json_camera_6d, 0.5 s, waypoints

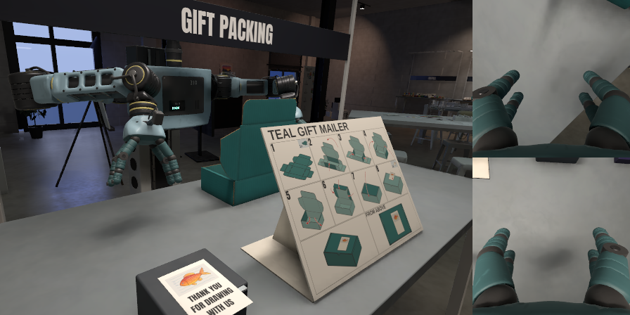R -193 45 631, 9 98 -16, -79 -3 -61, 112, tips 19 -66 131, 19 66 131, -19 66 131, -19 -66 131. L 227 -60 1135, 18 98 6, -89 14 43, 88, tips 19 52 131, 19 -52 131, -19 -52 131, -19 52 131. Base. Camera 349, 3 -97 -26
{"right": {"position": [-0.193, 0.045, 0.631], "rotation": [0.604, -0.179, -0.776, -0.792, -0.027, -0.610], "gripper": 0.112, "thumb": [0.019, -0.066, 0.131], "index": [0.019, 0.066, 0.131], "middle": [-0.019, 0.066, 0.131], "ring": [-0.019, -0.066, 0.131]}, "left": {"position": [0.227, -0.060, 1.135], "rotation": [-0.419, 0.132, -0.899, -0.890, 0.137, 0.435], "gripper": 0.088, "thumb": [0.019, 0.052, 0.131], "index": [0.019, -0.052, 0.131], "middle": [-0.019, -0.052, 0.131], "ring": [-0.019, 0.052, 0.131]}, "base": [0.000, 0.000, 0.000]}

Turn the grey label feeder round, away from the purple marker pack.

{"right": {"position": [-0.193, 0.046, 0.630], "rotation": [0.605, -0.178, -0.776, -0.792, -0.027, -0.610], "gripper": 0.112, "thumb": [0.019, -0.066, 0.132], "index": [0.019, 0.066, 0.131], "middle": [-0.019, 0.066, 0.131], "ring": [-0.019, -0.066, 0.131]}, "left": {"position": [0.227, -0.060, 1.134], "rotation": [-0.418, 0.132, -0.899, -0.890, 0.137, 0.434], "gripper": 0.089, "thumb": [0.019, 0.052, 0.131], "index": [0.019, -0.052, 0.131], "middle": [-0.019, -0.052, 0.131], "ring": [-0.019, 0.052, 0.131]}, "base": [0.046, -0.058, 0.182]}
